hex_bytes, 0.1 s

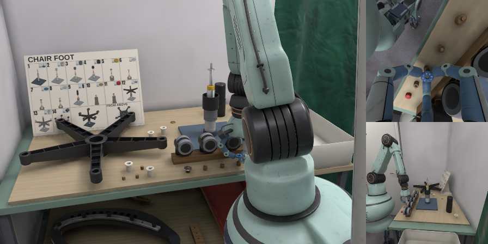R 168 546 952, 0 100 0, -22 0 98, 20, tips 0 -18 132, 16 9 132, -15 8 132. Base. Camera 581, -1 40 92, 100 2 0

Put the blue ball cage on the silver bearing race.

8138167258188037FFF7B800800800800800800800800800800800800
